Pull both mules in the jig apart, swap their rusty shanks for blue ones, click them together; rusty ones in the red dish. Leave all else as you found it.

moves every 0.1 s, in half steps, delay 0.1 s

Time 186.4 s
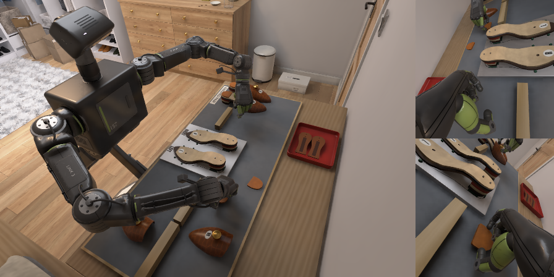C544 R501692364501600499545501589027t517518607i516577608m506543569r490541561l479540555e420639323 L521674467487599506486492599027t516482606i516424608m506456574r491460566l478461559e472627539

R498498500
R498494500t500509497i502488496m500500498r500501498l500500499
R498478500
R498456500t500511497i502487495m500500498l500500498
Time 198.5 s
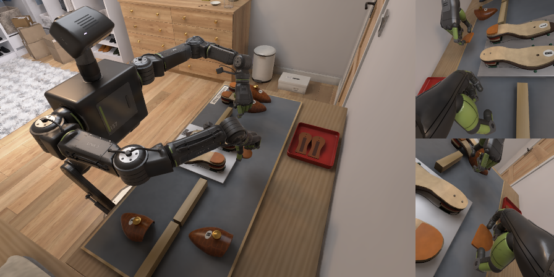C544 R523673402509599493550501587028t518519608i516578608m507545563r490543557l478542551e442626350 L521674467487599506486492599027t516482606i516424608m506456574r491460566l478461559e472627539

R453498594504488504500e507498522
R454502590504488502500
R463514572504490502500
R478528541
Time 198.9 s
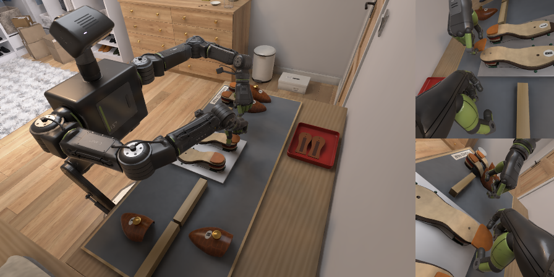C544 R513674424508600497541500591028t518519608i516578608m507545563r490543557l478542551e444627355 L521674467487599506486492599027t516482606i516424608m506456574r491460566l478461559e472627538

R489528515
R494514502t499516494m500500499r500500499
hold
hold
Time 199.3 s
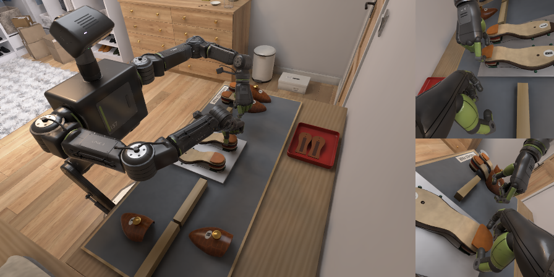C544 R512678426507600497541499591028t517519608i516578608m507545563r490543556l478542551e444629355 L521674467487599507486492599027t516482606i516424608m506456574r491460566l478461559e472627538

hold
R498500498496502496500
R498502498492504492500
hold
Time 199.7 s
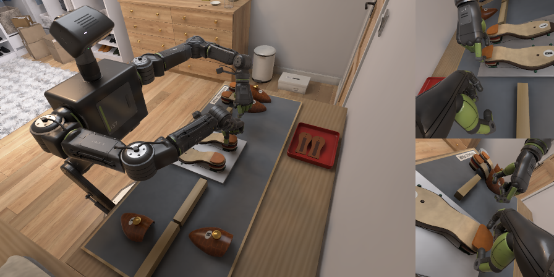C544 R512679426510599494542501591027t517519608i516578608m507545563r490543556l478542551e444628355 L521674467487599506486492599027t516482606i516424608m506456574r491460566l478461559e472627538

R498496498
hold
hold
R496500498498502500500
R496500498498504502500
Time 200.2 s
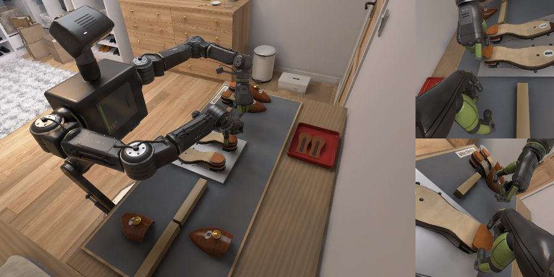C544 R512679426510599494542501591027t517519608i516578608m507545563r490543556l478542551e444628355 L521674467487599506486492599027t516482606i516424608m506456574r491460566l478461559e472627538

R498502498
R498504498
R496506498
R496510498
